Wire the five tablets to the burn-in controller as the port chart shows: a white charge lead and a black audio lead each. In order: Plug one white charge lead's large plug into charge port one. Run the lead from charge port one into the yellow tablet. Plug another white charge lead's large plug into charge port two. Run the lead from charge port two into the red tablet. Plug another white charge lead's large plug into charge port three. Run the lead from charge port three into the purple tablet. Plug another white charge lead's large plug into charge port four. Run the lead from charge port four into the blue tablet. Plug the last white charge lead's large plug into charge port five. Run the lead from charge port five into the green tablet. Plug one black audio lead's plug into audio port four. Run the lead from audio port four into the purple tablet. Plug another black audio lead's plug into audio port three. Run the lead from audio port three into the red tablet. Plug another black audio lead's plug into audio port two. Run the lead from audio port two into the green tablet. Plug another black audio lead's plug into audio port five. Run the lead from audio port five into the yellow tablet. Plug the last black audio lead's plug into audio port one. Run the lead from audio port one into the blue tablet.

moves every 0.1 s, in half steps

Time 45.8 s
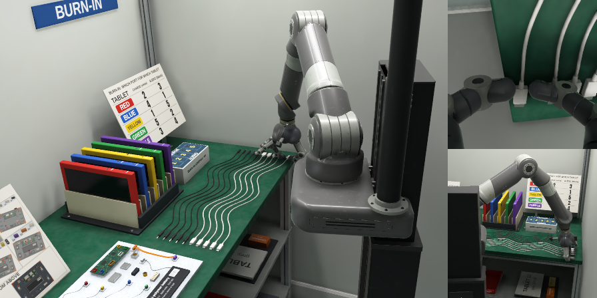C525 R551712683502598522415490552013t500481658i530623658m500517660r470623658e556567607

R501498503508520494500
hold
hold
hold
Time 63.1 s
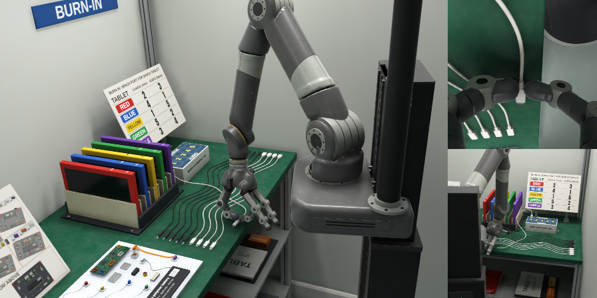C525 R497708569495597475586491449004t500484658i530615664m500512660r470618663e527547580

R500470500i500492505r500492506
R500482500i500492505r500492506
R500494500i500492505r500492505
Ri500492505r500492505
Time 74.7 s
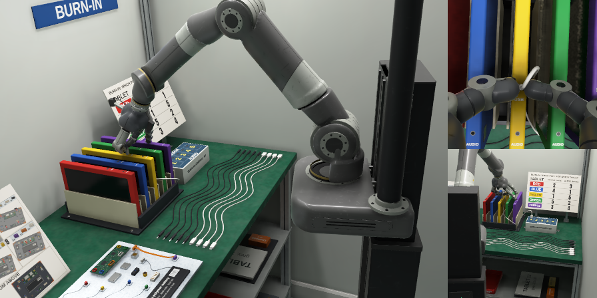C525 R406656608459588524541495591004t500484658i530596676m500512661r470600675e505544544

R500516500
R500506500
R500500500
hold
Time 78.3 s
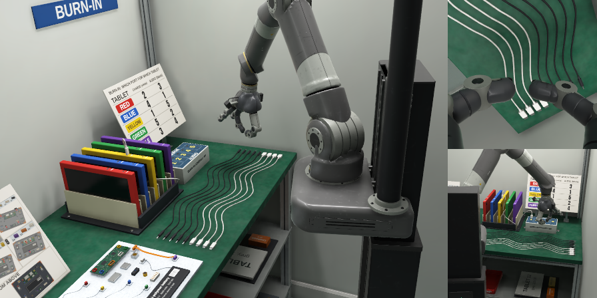C525 R511671659490599509444487582013t500480658i530625657m500517660r470625657e539541577

R589548572508470488500
R586550570508468488500
R585552572508468488500
R583556571510466489500
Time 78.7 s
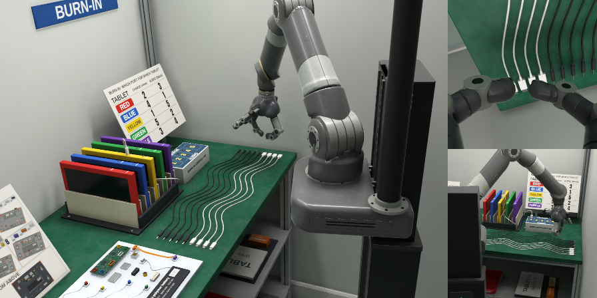C525 R530683675496599512425489565013t500480658i530625657m500517660r470625657e544549590

R579560566510466491500
R566558555509470493500
R549552542508476494500
R527542524508480496500
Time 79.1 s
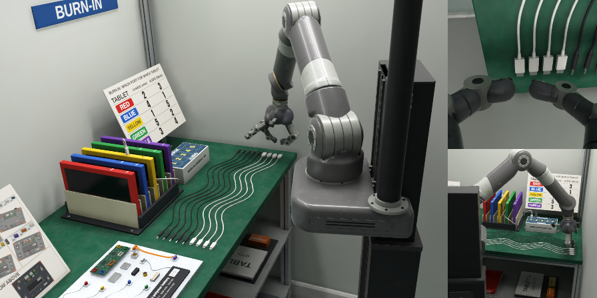C525 R543695686498599516412490546013t500480658i530625657m500517660r470625657e551560602

R513532511505486498500
R505516504
R499504502502498501500
hold
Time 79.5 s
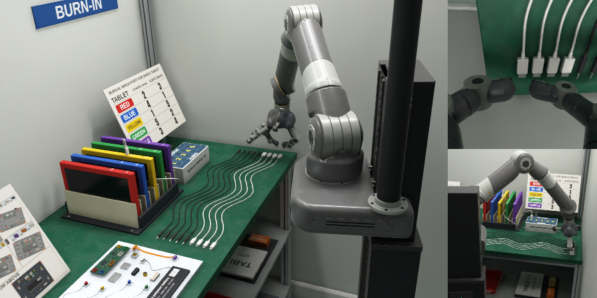C525 R545699687497598518409490541013t500480658i530625657m500517660r470625657e553562604

hold
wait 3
R498500499
hold
hold
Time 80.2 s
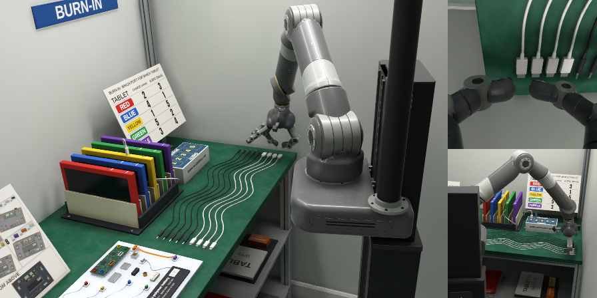C525 R544699687497598518409490541013t500480658i530625657m500517660r470625657e553562604

hold
R498520495
R495542490
R494550487
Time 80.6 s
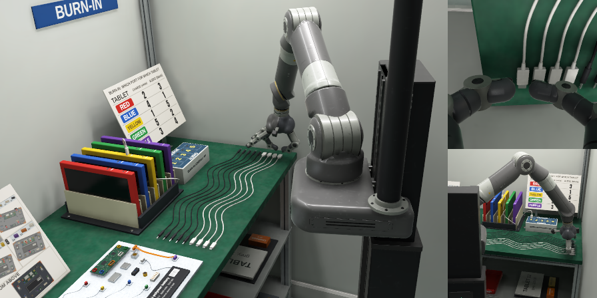C525 R544705686497598518409490541013t500480658i530625657m500517660r470625657e552564605

R496546488
R498536493
R499524497
R500512500
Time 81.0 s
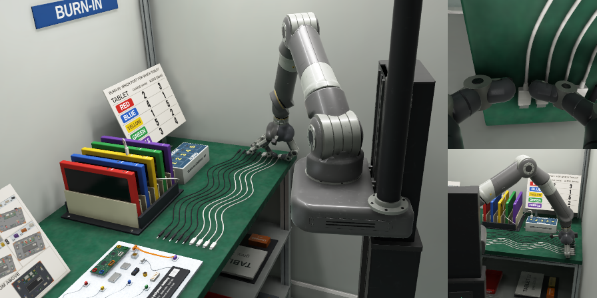C525 R543712685497598518409490541013t500480658i530625657m500517660r470625657e552568608

R503504499
R510500495
R518500491
R520500490
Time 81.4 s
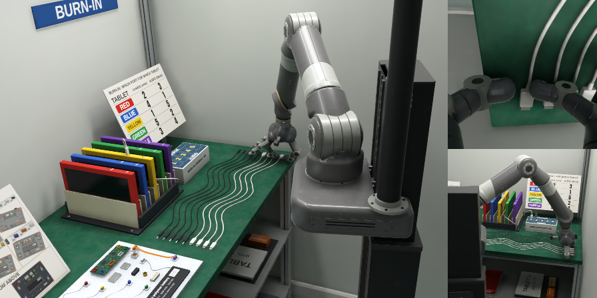C525 R545712684497598518409490541013t500480658i530625657m500517660r470625657e553568608

R518500491500502500500
R503500503503508499500
R489500513505512498500
R488500511506516496500
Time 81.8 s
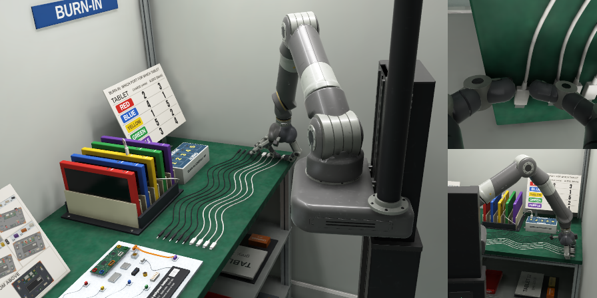C525 R546712685499598521412490547013t500480658i530625657m500517660r470625657e552568608

R496498505506520494500
R499498502506520494500
R499498502506518496500
R500498500505512498500
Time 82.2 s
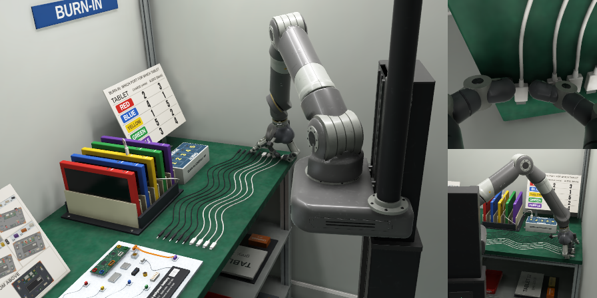C525 R546712685506597524420490559013t500480658i530625657m500517660r470625657e542568606

hold
hold
hold
R500502500500496500500t500504500m500496500
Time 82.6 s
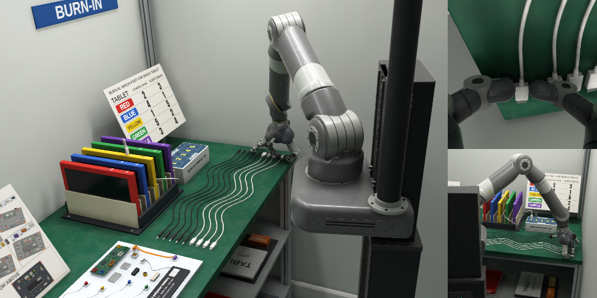C525 R546712685506597525420490559013t500480658i530625657m500517660r470625657e541568606

R500504500500492500500t500505500m500495500
R501504498m500495500
R501502498500498500500t500499500m500499500
R500502500501500503500t500502498i500498502m500495497r500499501
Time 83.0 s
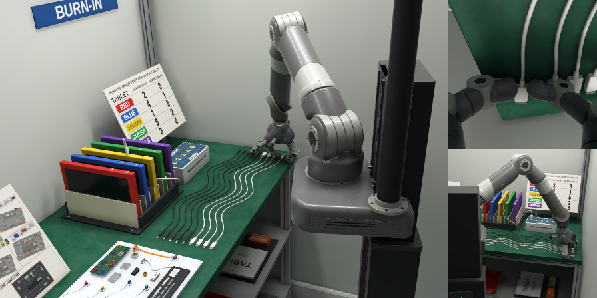C525 R546712685505596526418490556009t500483658i530625657m500515661r470625657e542568606

R500500500502500505500t500505496i500494505m500490494r500495504
R501488498502500505500t500507496i500493506m500487493r500492507
R501476498502500505500i500492506r500492506
R500468500503500503500t500508496i500492506r500492506
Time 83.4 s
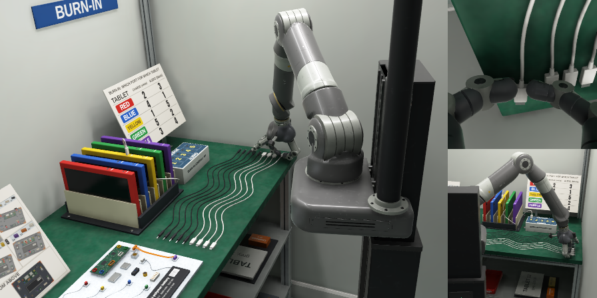C525 R546708685502596528418486556008t500482658i530617663m500514660r470617664e546565605

R500468500i500492506r500492506
R500480500i500492505r500492505
Ri500492505r500492505
R500500500i500492505r500492505
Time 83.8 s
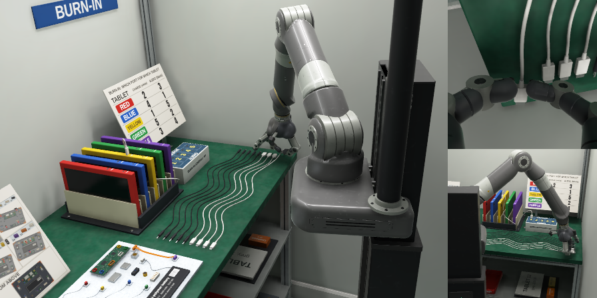C525 R546705685502596528418485556008t500482658i530607670m500514660r470607670e547562603

Ri500492505r500492505
R500496500t500510494i500492504m500485491r500493504
R500474500t500513492m500480488r500496502
R503446499t500514492i500496502m500479487r500498501
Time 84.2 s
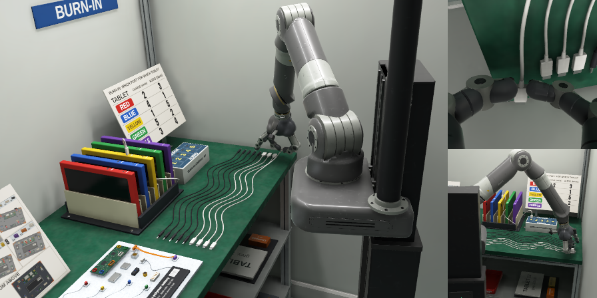C525 R546701685502596528418485556008t500483658i530598675m500514660r470600674e547561602

R505414498i500496502m500478487r500498501
R507394498t500514491r500497501
R510378497503502499500
R512370496
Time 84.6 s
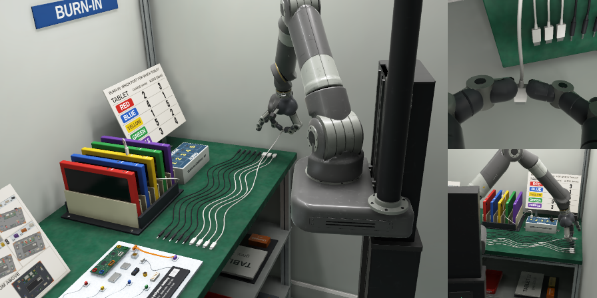C525 R548677685502595530419484556008t500483659i530595676m500514660r470597675e549549591

R513364494501502498500r500498501
R513364494503502499500
R511366493503504497500
R507366492503504497500
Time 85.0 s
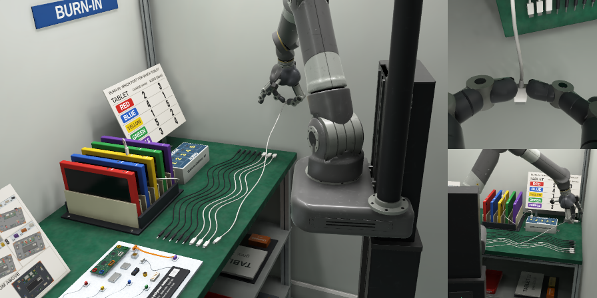C525 R550647683504594533419484557008t500483659i530595676m500514660r470595676e551537575

R501366490505504498500
R496366488508506496500
R474372483512508496500
R448388480516510497500
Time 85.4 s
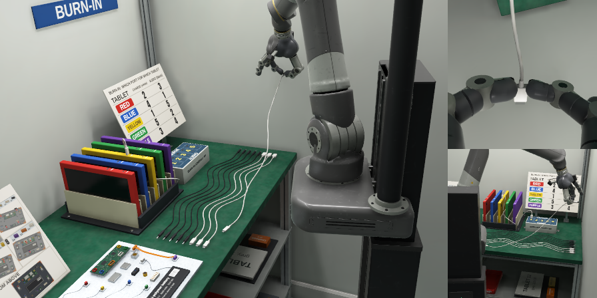C525 R546618680507591540422480559008t500483659i530595676m500514660r470595676e552530559

R412438473518512502500
R385488470519514507500
R373522470517514512500
R373536470514510520500
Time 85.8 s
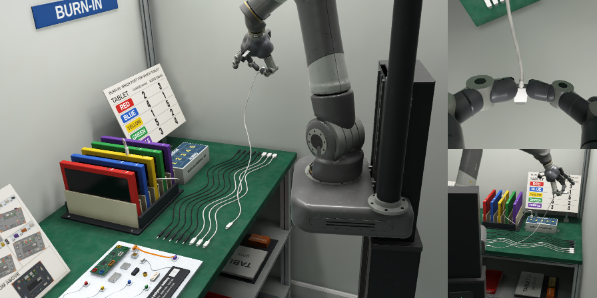C525 R525615675507586550429469563008t500483659i530595676m500514661r470595676e550527550

R381546471510508527500
R385552472506508532500
R388556474499506538500
R393558478496502543500
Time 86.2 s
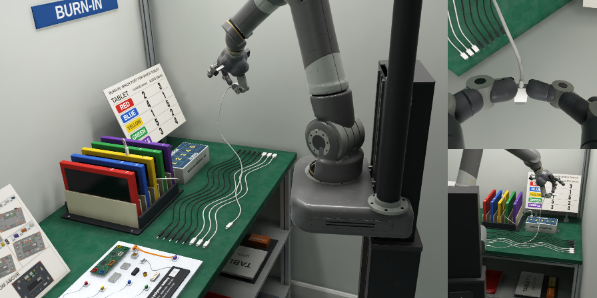C525 R495628668488583554445449566008t500483659i530595676m500514661r470595676e545528550

R411556482493502544500
R422554486489502543500
R436546490488502540500
R451534494490502535500
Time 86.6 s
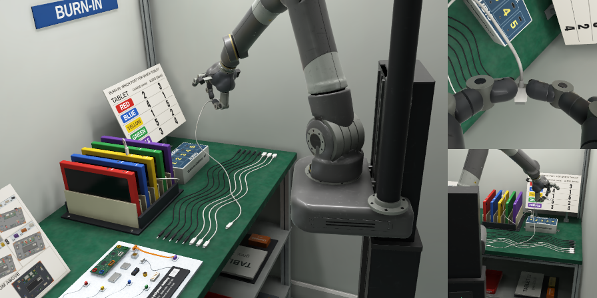C525 R478639665465580548463440571008t500483659i530595676m500514661r470595676e544531558

R463528496492502529500
R467528497491500526500
R466530499491500526500
R468528500491502526500
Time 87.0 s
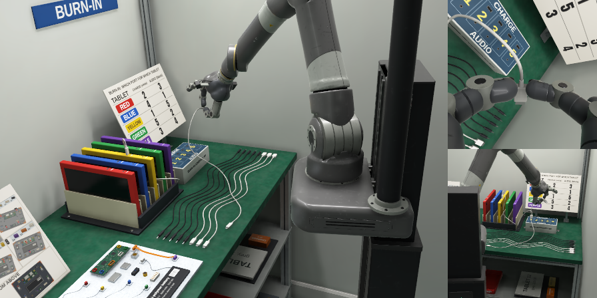C525 R470646664450575544475440576008t500483659i530595676m500514661r470595676e551534569

R471526498491504526500
R470526500491504526500
R472526501488502528500
R472528501488502528500
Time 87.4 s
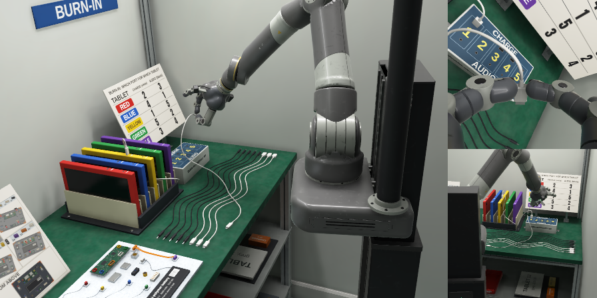C525 R463652663438568539489443581008t500483659i530595676m500514661r470595676e565543585

R471528503488506530500
R470530502488506530500
R471530503488506530500
R472530501488506530500e574624573
